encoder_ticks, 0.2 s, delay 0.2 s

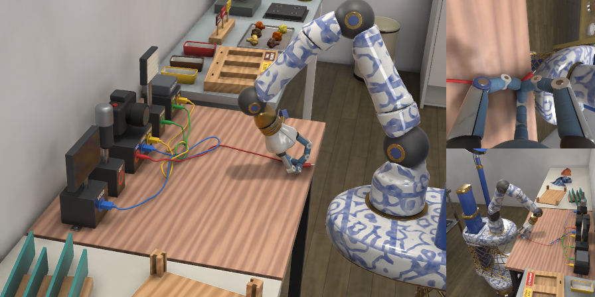R joints 26 26 29 119 -27 75 -128, 324 -78 9, -52 -29 -81, -77 57 29, 1, tips 0 -7 133, 5 5 130, -9 8 133. Torso joints 409. Base. Camera 135 1695 989, 20 -86 -47, -97 -24 3
2339,2342,2379,3402,1740,2905,596,1,0,-7,133,5,5,130,-9,8,133,409,0,0,2048

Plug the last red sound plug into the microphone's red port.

2349,2319,2376,3335,1807,2989,605,0,0,3,126,-1,0,124,2,-1,123,409,0,0,2048
